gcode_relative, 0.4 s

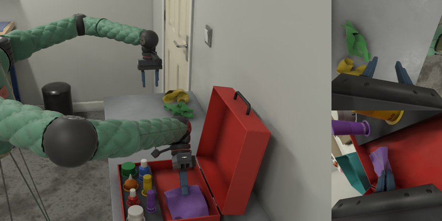R 761 -425 51, 0 -62 -79, 0 79 -62, 3. L 739 254 152, 0 -17 -99, -100 0 0, 50. Base. Camera 532 -1376 831, 15 88 -45, 99 -17 1

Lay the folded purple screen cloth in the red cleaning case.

T1 G91 G1 X-0.2 Y14.6 Z-12.8 A-3.2 B-0.1 C0.0 S3.0
T2 G91 G1 X-0.1 Y0.4 Z-0.1
